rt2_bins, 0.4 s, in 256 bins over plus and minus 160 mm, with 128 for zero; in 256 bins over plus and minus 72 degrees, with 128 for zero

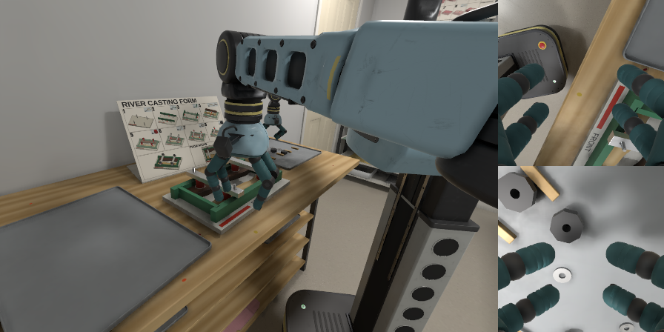R 338 -493 64, 0 1 -100, 97 23 0, 32, tips 19 -24 109, 19 24 109, -19 24 109, -19 -24 109. L 393 237 172, 0 0 -100, 98 -22 0, 56, tips 19 36 131, 19 -36 131, -19 -36 131, -19 36 131. Base. Camera 351 587 376, 8 -92 -39, -99 -10 4

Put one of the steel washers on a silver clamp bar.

0 123 85 118 128 128 117 181 128 128 128 128 128 128 128 128 128 128 128 128 128 128 128 128 128 128 127 128 128 128 128 128 128 128 128 128 128 128 128 128 128 128
